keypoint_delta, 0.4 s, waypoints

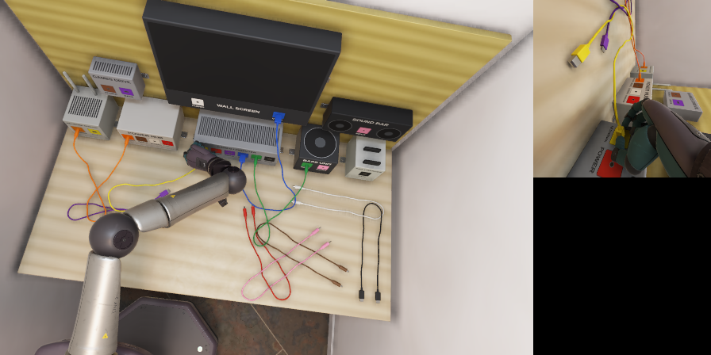R -99 1097 455, 4 67 74, -100 0 5, 8, tips 18 31 106, 18 63 107, 7 44 69, -10 40 60, -22 40 54. Base. Camera 1158, 10 94 32, 99 -11 0

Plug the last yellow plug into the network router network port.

R451453401557525446555525471t499500501i500499500m500500505r500500506l501500505 B500500500
